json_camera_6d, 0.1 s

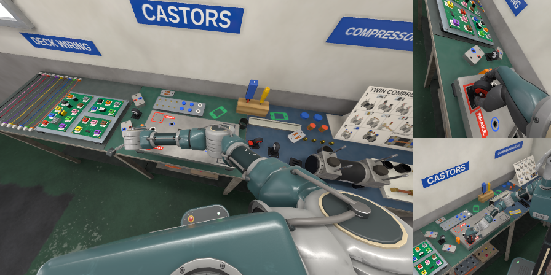R -334 21 727, 3 43 90, -55 -75 37, 25, tips 15 27 124, 24 67 126, 6 67 126, -10 43 56, -22 42 51. Base. Head -10 60. Camera 719, 0 -49 -87
{"arm": {"position": [-0.334, 0.021, 0.727], "rotation": [-0.835, 0.508, -0.213, -0.550, -0.747, 0.373], "gripper": 0.025, "thumb": [0.015, 0.027, 0.124], "index": [0.024, 0.067, 0.126], "middle": [0.006, 0.067, 0.126], "ring": [-0.010, 0.043, 0.056], "little": [-0.022, 0.042, 0.051]}, "base": [0.000, 0.000, 0.000], "head": [-0.175, 1.046]}

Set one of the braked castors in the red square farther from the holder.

{"arm": {"position": [-0.334, 0.022, 0.728], "rotation": [-0.830, 0.514, -0.216, -0.557, -0.742, 0.373], "gripper": 0.027, "thumb": [0.015, 0.026, 0.124], "index": [0.024, 0.067, 0.126], "middle": [0.006, 0.069, 0.126], "ring": [-0.010, 0.043, 0.056], "little": [-0.022, 0.042, 0.051]}, "base": [0.000, 0.000, 0.001], "head": [-0.173, 1.045]}
